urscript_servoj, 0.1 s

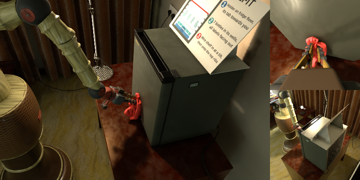R joints 13 30 32 97 -53 -34 22, 729 -31 911, 70 30 -65, 39 -92 0, 14. Torso joints 266. Base. Camera 561 -840 1780, 15 71 -69, 98 -17 5
servoj([0.2258, 0.5158, 0.5530, 1.7015, -0.9207, -0.5978, 0.3907])
rq_move(228)
set_torso([0.266])
set_base([0.000, 0.000, 0.0000])

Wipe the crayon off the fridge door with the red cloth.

servoj([0.3044, 0.5676, 0.5192, 1.6626, -1.0246, -0.6133, 0.4336])
rq_move(239)
